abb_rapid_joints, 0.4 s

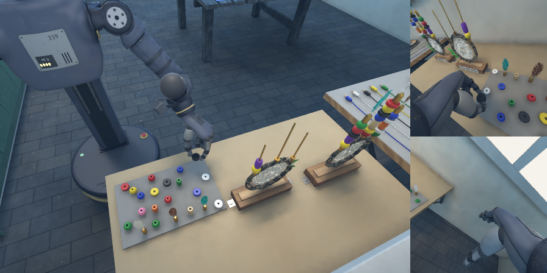R joints 99 51 -67 108 -107 95 -127, 540 -220 1035, 0 0 -100, 100 0 0, 96, tips 15 -12 123, 21 106 124, 4 106 125, -13 107 122, -28 104 102. L joints 23 33 -8 117 17 -97 65, 554 317 809, 24 -25 -94, -72 -69 0, 12, tips 15 -27 124, 16 -64 125, 6 -44 69, -10 -40 61, -21 -39 55. Torso joints 550. Base. Camera 907 179 1362, -57 27 -77, 41 91 2
T_ROB_R: MoveAbsJ [98.6,51.1,-67.4,108.3,-106.6,95.2,-127.0], vmax, fine, tool0;
T_ROB_R: g_MoveTo 96.0;
T_ROB_R: Set_thumb [14.9,-12.1,123.1];
T_ROB_R: Set_index [21.1,105.7,124.2];
T_ROB_R: Set_middle [3.9,106.3,125.3];
T_ROB_R: Set_ring [-12.5,106.7,121.6];
T_ROB_R: Set_little [-28.2,104.4,102.2];
T_ROB_L: MoveAbsJ [22.7,33.1,-7.5,117.5,16.7,-97.4,65.5], vmax, fine, tool0;
T_ROB_L: g_MoveTo 11.9;
T_ROB_L: Set_thumb [15.5,-27.0,124.5];
T_ROB_L: Set_index [15.7,-64.2,125.4];
T_ROB_L: Set_middle [6.5,-43.7,68.5];
T_ROB_L: Set_ring [-9.7,-40.0,60.7];
T_ROB_L: Set_little [-21.4,-39.4,55.1];
Set_torso [549.6];
Set_base [0.0,0.0,0.0];

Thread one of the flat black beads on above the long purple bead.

T_ROB_R: MoveAbsJ [98.7,51.1,-67.4,108.3,-106.6,95.2,-127.0], vmax, fine, tool0;
T_ROB_R: Set_thumb [14.9,-12.0,123.1];
T_ROB_L: MoveAbsJ [38.5,33.6,-7.9,108.9,18.2,-105.7,63.6], vmax, fine, tool0;
T_ROB_L: g_MoveTo 0.0;
T_ROB_L: Set_thumb [16.0,-32.0,123.4];
T_ROB_L: Set_index [16.3,-58.6,124.2];
T_ROB_L: Set_middle [6.4,-43.6,68.0];
T_ROB_L: Set_ring [-9.7,-41.1,59.7];
T_ROB_L: Set_little [-20.9,-40.3,54.9];
Set_base [-0.1,0.0,0.0];
